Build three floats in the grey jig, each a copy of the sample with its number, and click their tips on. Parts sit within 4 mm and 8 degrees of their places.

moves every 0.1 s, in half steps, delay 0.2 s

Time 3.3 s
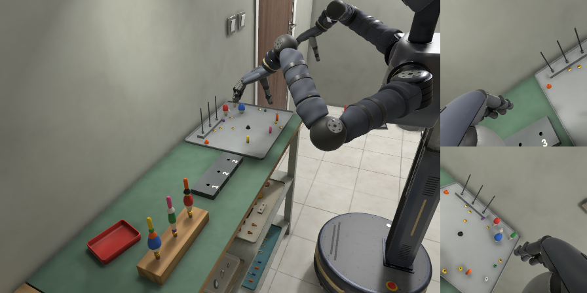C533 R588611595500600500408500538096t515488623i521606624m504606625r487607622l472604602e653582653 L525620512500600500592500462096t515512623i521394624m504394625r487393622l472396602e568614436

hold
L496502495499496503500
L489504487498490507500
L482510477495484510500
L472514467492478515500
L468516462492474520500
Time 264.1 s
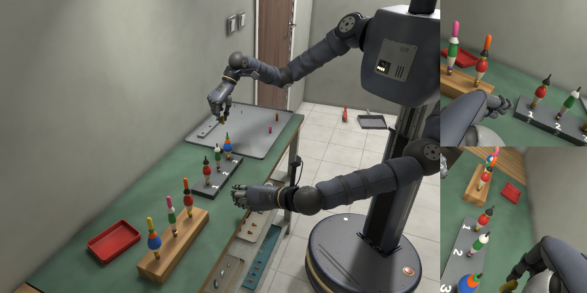C533 R496642518499600499426498432002t515534624i516557625m507545563r490542556l478542551e565630585 L519663442492554584600504507096t515512623i521394624m504394625r488393622l472396602e623621415

hold
hold
hold
R503504495
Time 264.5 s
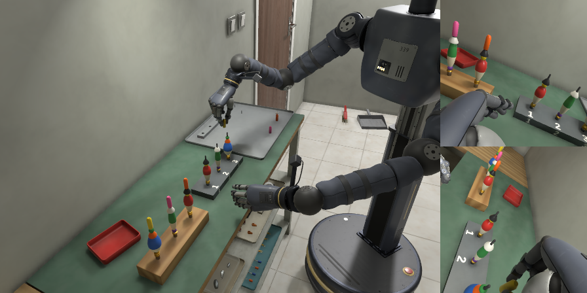C533 R497643516498600498426497432002t515534624i516557625m507545563r490542556l478542551e566631584 L519663442492554584600504507096t515512623i521394624m504394625r488393622l472396602e623621415

R508506490
R512506486
R512508486
R506510491
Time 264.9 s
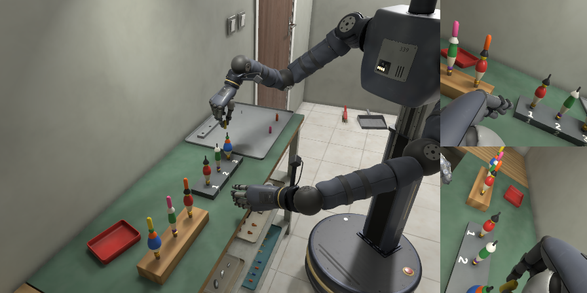C533 R499644514498600498426497432002t515534624i516557625m507545563r490542556l478542551e566632583 L519663442492554584600504507096t515512623i521394624m504394625r488393622l472396602e623621415

R503510495
R502510500
R500512502
R500510502
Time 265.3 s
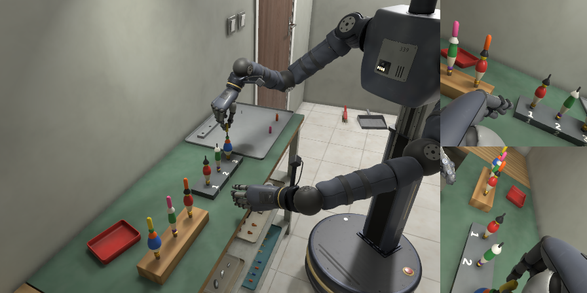C533 R500647512498600498426497432002t515534624i516557625m507545563r490542556l478542551e567633583 L519663442492554584600504507096t515512623i521394624m504394625r488393622l472396602e623621415

R500508500e505506495
hold
hold
hold
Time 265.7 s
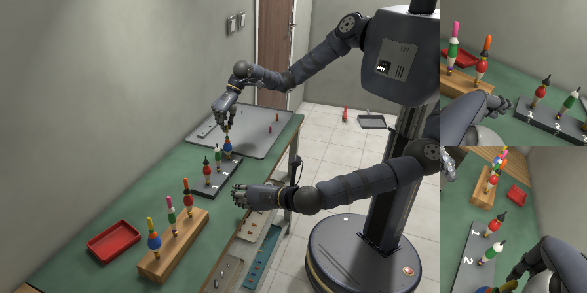C533 R500648512498600498426497432002t515534624i516557625m507545563r490542556l478542551e568634582 L519663442492554584600504507096t515512623i521394624m504394625r488393622l472396602e623621415

R500504500t502512496i502488495m500500501r500501500l500499500
R500506500t502517494i503483493
R500510500
R500514500t502517494m500500499
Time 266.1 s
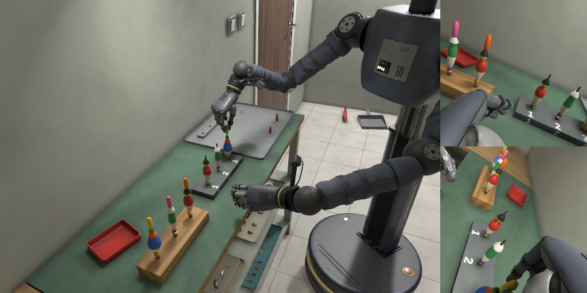C533 R500648512498600498426497432001t516534624i516556625m507545563r490543556l478542551e568634582 L519663442492554584600504507096t515512623i521394624m504394625r488393622l472396602e623621415

R500516500
R500514500
hold
hold
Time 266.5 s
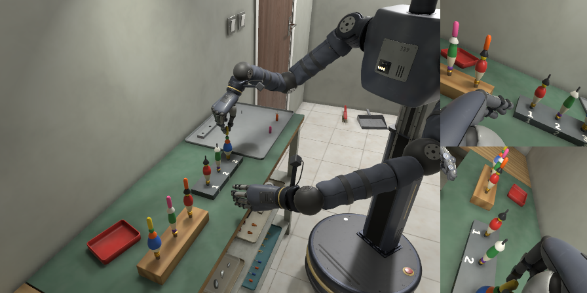C533 R500650512498600498426497432001t516535624i516556625m507545563r490543556l478541551e569634583 L519663442492554584600504507096t515512623i521394624m504394625r488393622l472396602e623621415

R500508500
R500504500
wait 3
Rt501509497i501492497
Rt500501500i500499500
Rt500499500i500501500
Rt500497500i500502500
Rt500496500i499503500
Rt500495500i499506500m500500502r500499502l500500501
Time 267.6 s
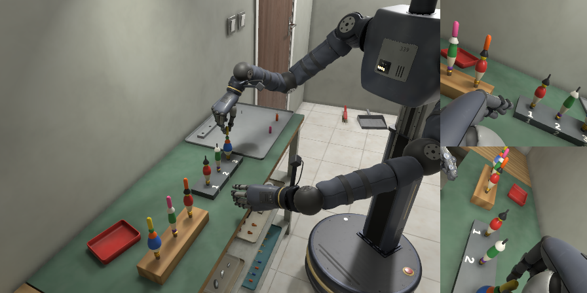C533 R500650512498600498426497432003t515533624i516558625m507545563r490543556l478541551e569634583 L519663442492554584600504507096t515512623i521394624m504394625r488393622l472396602e623621415

R500498500t500497500m500497504r500498504l501497503
Ri500504500m500500505r500499503l501498505
Ri500502500m500500504r500499506l501499503
Rm499502505r500499505l500500502
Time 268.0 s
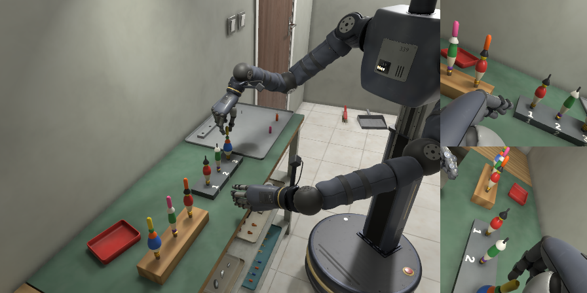C533 R500650512498600498426497432010t515528624i515563625m507543566r490541559l478539553e569634583 L519663442492554584600504507096t515512623i521394624m504394625r488393622l472396602e623621415

R500490500m499500506r500499505l500500502
R500476500r500500502
R502466502502500500500m500499503r500500501l501500502
R505464503504500497500r500500501
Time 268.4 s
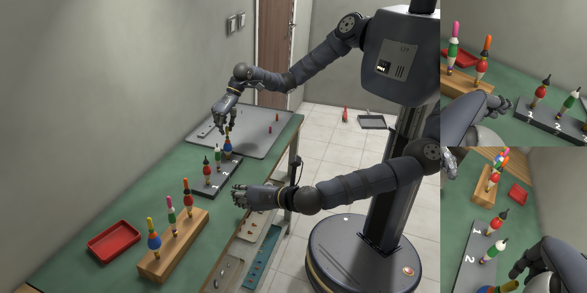C533 R500649512498600498426497432011t515528624i515565625m506544572r490540565l478539557e568634582 L519663442492554584600504507096t515512623i521394624m504394625r488393622l472396602e623621415

R509470506503500495500l500500502
R517480515
R518492519l500500501
R515504514
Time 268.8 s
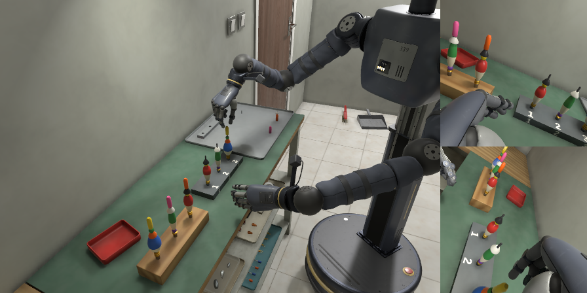C533 R501642514500600500426500432011t515528624i515565625m506543574r490540566l479539559e566631583 L519663442492554584600504507096t515512623i521394624m504394625r488393622l472396602e623621415

R507512507
R502514502
R500516500
R502520500
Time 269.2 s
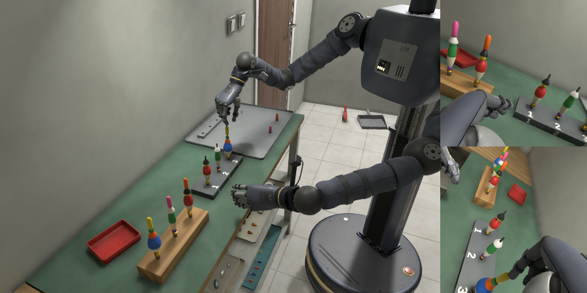C533 R504643516500600500426500432011t515528624i515565625m506543574r490540566l479539559e568632585 L519663442492554584600504507096t515512623i521394624m504394625r488393622l472396602e623621415

R502526502i499503501
R503532504
R501534504i499506502
Ri499507502
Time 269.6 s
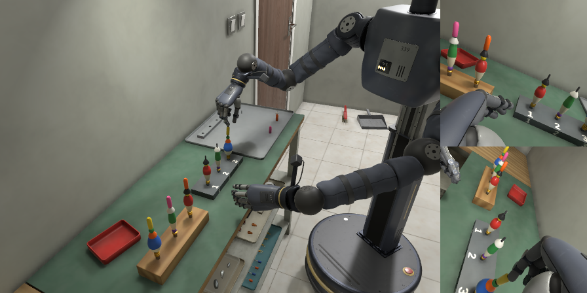C533 R504644516499600499426499432009t515528624i516561624m506543574r490540566l479539559e569633586 L519663442492554584600504507096t515512623i521394624m504394625r488393622l472396602e623621415

R498518502i498509503
R496502499i498511503
R493486497
R496474499i499506501
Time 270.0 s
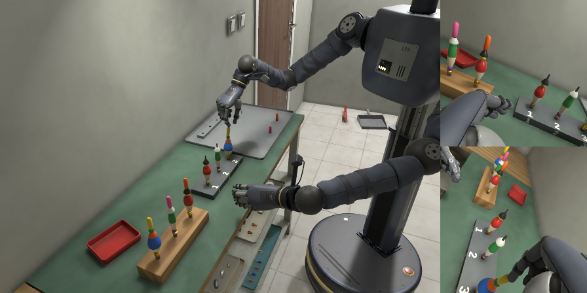C533 R504644516499600499426499432010t515528624i515563625m506543574r490540566l479539559e568633586 L519663442492554584600504507096t515512623i521394624m504394625r488393622l472396602e623621416

R500472500i500499500
Ri501496499
R502494500
Ri500497499
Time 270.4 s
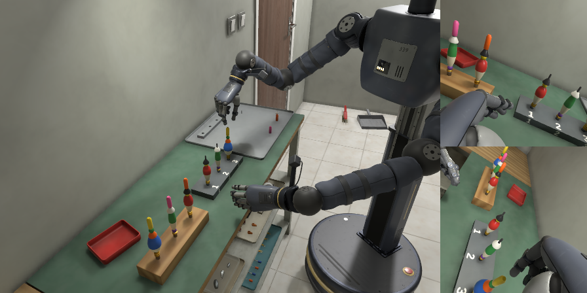C533 R504640516500600500426500432013t515528624i514569627m506543574r490540566l479539559e566631585 L519663442492554584600504507096t515512623i521394624m504394625r488393622l472396602e623621415

hold
hold
hold
hold
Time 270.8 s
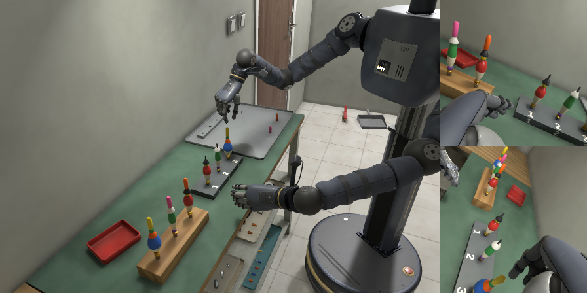C533 R504640516500600500426500432011t515528624i515566625m506543574r490540566l479539559e566631585 L519663442492554584600504507096t515512623i521394624m504394625r488393622l472396602e623621415

R511506516500494500500
R522512535500486498500
R536518554498480498500
R548524573498474498500
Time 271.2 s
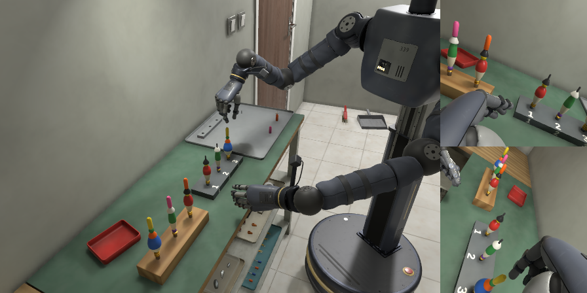C533 R506641518501600500429501430011t515528624i515566625m506543574r490540566l479539559e568631589 L519663442492554584600504507096t515512623i521394624m504394625r488393622l472396602e623621415

R555526579497470496500e557500579
R555526579497468494500e558496573
R555528578499468496500e559490571
R555528578499468496500e560488564
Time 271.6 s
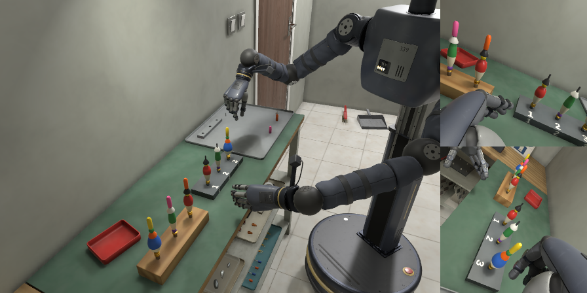C533 R516646534502600499444500417011t515528624i515566625m506543574r490540566l479539559e581631606 L519663442492554584600504507096t515512623i521394624m504394625r488393622l472396602e623621416

R553526580499468494500e561488556
R553526582499466494500e559490546
R555528579499466496500
R555530579499468496500
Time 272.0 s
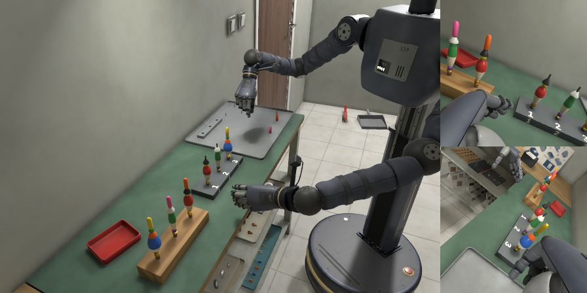C533 R528652552505600499466500406011t515528624i515566625m506543574r490540566l479539559e594629619 L519663442492554584600504507096t515512623i521394624m504394625r488393622l472396602e623621416

R553528580499468494500
R555528579499468494500
R555530579499468494500
R555530579499468494500
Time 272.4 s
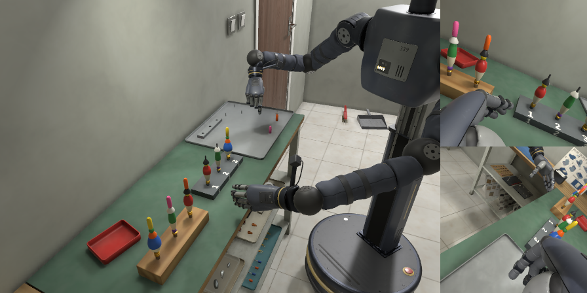C533 R540658569508600499491500400011t515528624i515565625m506543574r490540566l479539559e607627626 L519663442492554584600504507096t515512623i521394624m504394625r488393622l472396602e623621416

R555530579499468496500
R555532579499468496500e536478522
R552540572499472494500e531468527
R544546561501476496500e526478518
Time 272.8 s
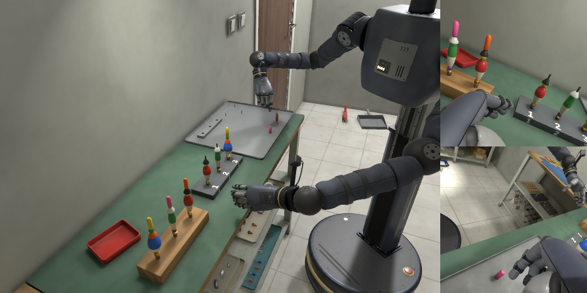C533 R553664587510599500515498401011t515528624i515565625m506543574r490540566l479539559e616624630 L519663442492554584600504507096t515512623i521394624m504394625r488393622l472396602e623621416

R529544539502484498500e517494505
R517538517
R507522505
hold
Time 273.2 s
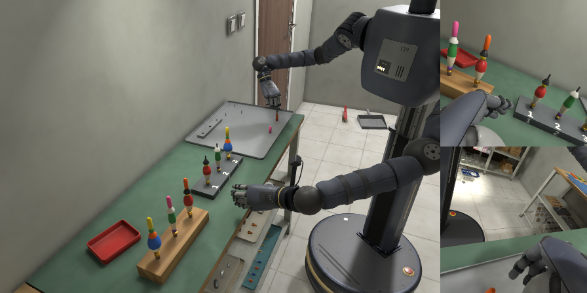C533 R561673598512599501530497405011t515528624i515565625m506543574r490540566l479539559e621622632 L519663442492554584600504507096t515512623i521394624m504394625r488393622l472396602e623621415

R500500500
hold
R500502500
R502514500
R504526501
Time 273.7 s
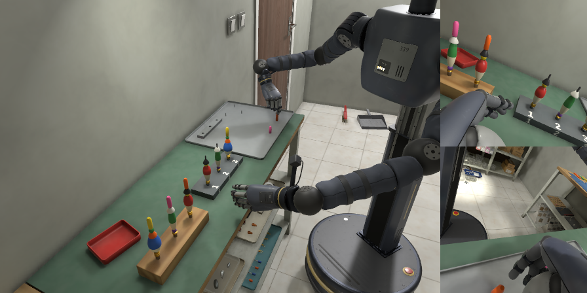C533 R561675599512599501530498405011t515528624i515565625m506543574r490540566l479539559e621622632 L519663442492554584600504507096t515512623i521394624m504394625r488393622l472396602e623621415

R506530501
R506530499
R504526499
R500516502
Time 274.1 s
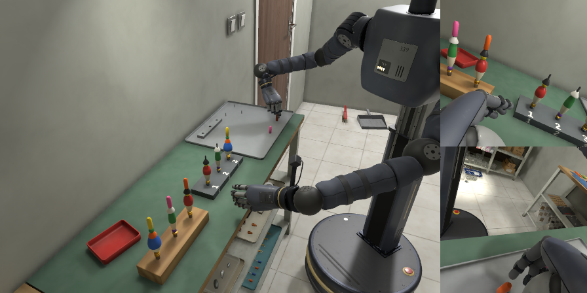C533 R563682599513599501530497405011t515528624i515565625m506543574r490540566l479539559e621624631 L519663442492554584600504507096t515512623i521394624m504394625r488393622l472396602e623621415

R500508500
hold
hold
hold
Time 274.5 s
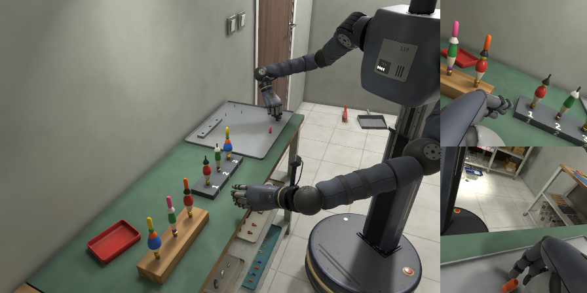C533 R563684599512599501530498405011t515528624i515565625m506543574r490540566l479539559e621624630 L519663442492554584600504507096t515512623i521394624m504394625r488393622l472396602e623621415

Rt500503501i501495500
hold
Rt500504500i501495500
Rt500505500i500495500
Rt500505500i500495500
Rt500505500i500495500
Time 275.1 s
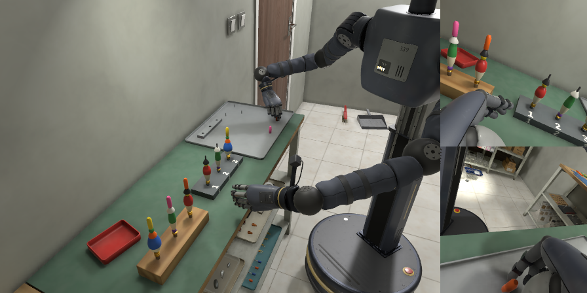C533 R563684599512599501530498405005t515532625i516560626m506543574r490540566l479539559e621624630 L519663442492554584600504507096t515512623i521394624m504394625r488393622l472396602e623621415

Rt500503499i501496499
Rt500507497i501492497m500500498r500500498l500500498
Rt500509497i501491496m500500497r500500497l501500497
Rt501510497i502490497m500500497r500500497
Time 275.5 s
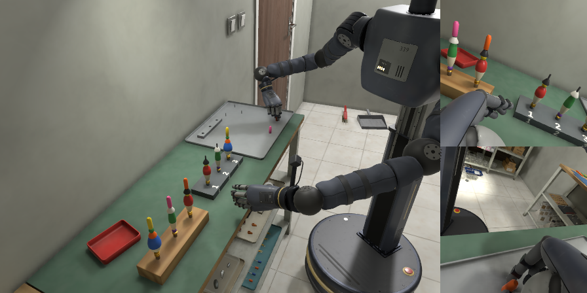C533 R563684599512599501530498405002t515534625i516558626m506543574r490540566l479539559e621624630 L519663442492554584600504507096t515512623i521394624m504394625r488393622l472396602e623621415

R500494500m500500497r500500497l501501497
R500486500i501491497m500500497r500500497
R502478500m500500497r500500497l500500498
R500470500m500500497r500500497l500500498
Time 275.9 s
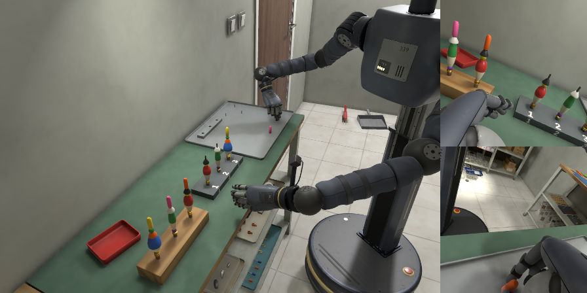C533 R563683599512599501530498405001t515534624i517557626m506544570r490540562l479540555e622624630 L519663442492554584600504507096t515512623i521394624m504394625r488393622l472396602e623621415

R487462484500502500500
R468458459500508500500m500500497r500501497l500501498
R452458438500514500500
R444462425500516498500m500500497
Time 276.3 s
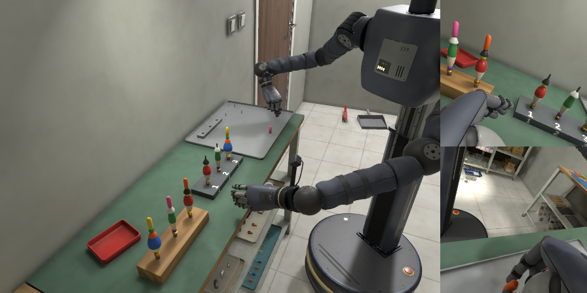C533 R561676596512599501528498404001t515534624i516557626m506544567r491540559l479540553e619623631 L519663442492554584600504507096t515512623i521394624m504394625r488393622l472396602e623621415

R439464420500518500500m500501498r499501499l500501499
R439464420500518500500
R439462420498518500500
R437464420498520502500m500500499r500502499
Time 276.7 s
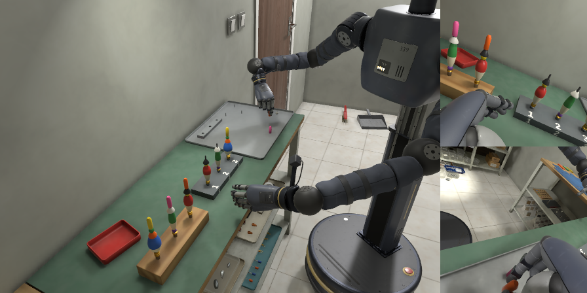C533 R548668579513599500516498401001t515534624i516557626m506544564r490541557l478541551e606624628 L519663442492554584600504507096t515512623i521394624m504394625r488393622l472396602e623621415

R437464420498520502500
R439464420498518500500
R439464420500518500500
R439464420500520502500
